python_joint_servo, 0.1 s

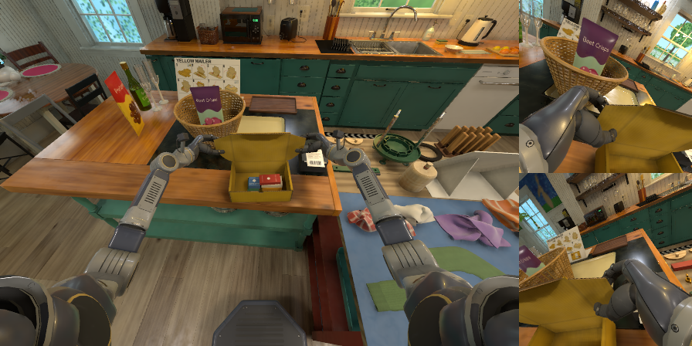R joints 39 44 -51 62 81 -35 17, 694 -166 173, 28 84 -47, 96 -28 6, 43, tips 15 17 124, 23 76 125, 6 76 125, -10 40 66, -21 39 59. L joints 40 41 -51 68 72 -34 25, 686 162 172, 32 -82 -47, -94 -33 -6, 42, tips 15 -19 124, 23 -76 125, 6 -76 125, -10 -40 66, -21 -39 60. Torso joints 680. Base. Head 0 49. Camera 112 0 677, 65 0 -76, 0 -100 0
right.servo_j([0.679, 0.775, -0.887, 1.090, 1.411, -0.619, 0.301])
right.gripper.move(0.043)
right.move_thumb(0.015, 0.017, 0.124)
right.move_index(0.023, 0.076, 0.125)
right.move_middle(0.006, 0.076, 0.125)
right.move_ring(-0.010, 0.040, 0.066)
right.move_little(-0.021, 0.039, 0.059)
left.servo_j([0.697, 0.714, -0.884, 1.179, 1.259, -0.591, 0.432])
left.gripper.move(0.042)
left.move_thumb(0.015, -0.019, 0.124)
left.move_index(0.023, -0.076, 0.125)
left.move_middle(0.006, -0.076, 0.125)
left.move_ring(-0.010, -0.040, 0.066)
left.move_little(-0.021, -0.039, 0.060)
torso.move(0.680)
base.move(0.000, 0.000, 0.000)
head.move(0.000, 0.861)

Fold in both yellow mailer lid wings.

right.gripper.move(0.036)
right.move_thumb(0.015, 0.021, 0.124)
right.move_index(0.023, 0.072, 0.125)
right.move_middle(0.006, 0.071, 0.125)
left.gripper.move(0.034)
left.move_thumb(0.015, -0.023, 0.124)
left.move_index(0.023, -0.071, 0.125)
left.move_middle(0.006, -0.071, 0.125)
head.move(-0.001, 0.861)
